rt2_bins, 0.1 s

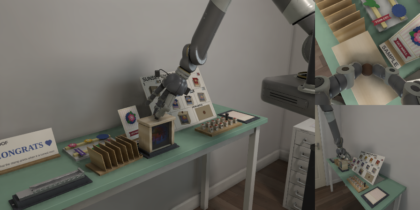R 410 455 164, 16 51 -84, 97 -24 4, 15, tips 0 -21 176, 30 95 176, 0 17 178, -30 95 176. Camera -643 906 538, 88 -38 -29, -39 -92 -1

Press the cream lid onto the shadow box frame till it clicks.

0 128 128 126 128 128 128 254 128 128 128 128 128 128 128 128 128 128 128 128
